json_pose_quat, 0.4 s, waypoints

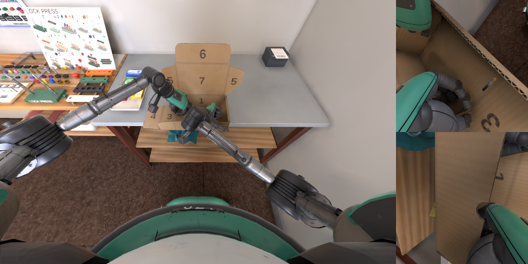R 457 -104 839, 5 -79 -61, 93 26 -27, 48, tips 15 3 125, 13 88 126, 6 43 74, -10 40 65, -21 39 59. L 540 103 820, 29 28 -92, 4 95 30, 14, tips 15 -39 124, 26 -51 118, 0 -86 121, -13 -92 122, -27 -91 109. Base. Head 0 52. Camera 115 0 1306, 53 0 -85, 0 -100 0
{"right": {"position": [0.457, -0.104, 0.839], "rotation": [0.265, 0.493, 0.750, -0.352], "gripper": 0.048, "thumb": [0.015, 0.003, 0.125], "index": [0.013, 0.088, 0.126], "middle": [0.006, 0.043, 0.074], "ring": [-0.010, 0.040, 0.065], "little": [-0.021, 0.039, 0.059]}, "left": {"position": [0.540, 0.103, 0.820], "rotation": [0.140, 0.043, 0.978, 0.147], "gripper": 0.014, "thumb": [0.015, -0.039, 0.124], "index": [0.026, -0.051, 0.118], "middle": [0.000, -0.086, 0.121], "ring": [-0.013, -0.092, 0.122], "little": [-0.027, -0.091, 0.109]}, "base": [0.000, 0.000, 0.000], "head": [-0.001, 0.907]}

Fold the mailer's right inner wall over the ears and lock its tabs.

{"right": {"position": [0.457, -0.113, 0.839], "rotation": [0.261, 0.496, 0.748, -0.356], "index": [0.014, 0.089, 0.125]}, "left": {"position": [0.532, 0.118, 0.793], "rotation": [0.113, 0.053, 0.974, 0.187], "gripper": 0.000, "thumb": [0.017, -0.057, 0.117], "index": [0.020, -0.040, 0.112], "middle": [0.004, -0.082, 0.124], "ring": [-0.012, -0.092, 0.122], "little": [-0.028, -0.092, 0.108]}, "head": [-0.003, 0.905]}
